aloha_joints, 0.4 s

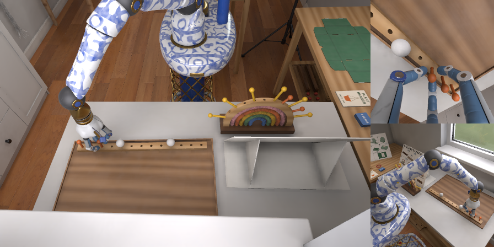R joints 29 60 -12 76 14 45 27, 512 -334 53, 0 0 -100, 30 -96 0, 25, tips 0 -20 147, 17 10 147, -19 11 146. Torso joints 566. Base. Camera 992 50 836, -59 -6 -81, -4 100 -4
[0.511, 1.040, -0.205, 1.333, 0.248, 0.789, 0.479, 0.18, 0.000, -0.020, 0.147, 0.017, 0.010, 0.147, -0.019, 0.011, 0.146, 0.566, 0.000, 0.000, 0.000]

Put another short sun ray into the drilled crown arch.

[0.513, 1.054, -0.201, 1.330, 0.251, 0.773, 0.477, 0.07, 0.000, -0.012, 0.147, 0.009, 0.006, 0.146, -0.013, 0.008, 0.146, 0.566, 0.000, 0.000, 0.000]
